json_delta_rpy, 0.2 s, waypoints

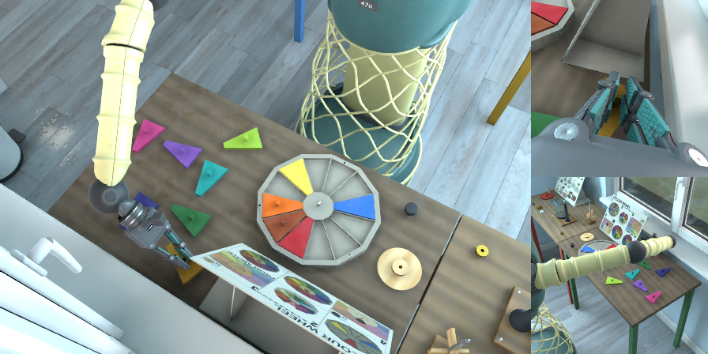R 975 -66 876, 3 78 -62, 100 -4 0, 13. Camera 1171 336 1977, -39 -28 -88, -53 85 -4

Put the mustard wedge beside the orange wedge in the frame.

{"arm": {"position": {"x": -19.9, "y": 0.6, "z": 30.6}, "rotation": {"roll": 0.0, "pitch": 0.0, "yaw": -6.0}, "grip": 0.00}}
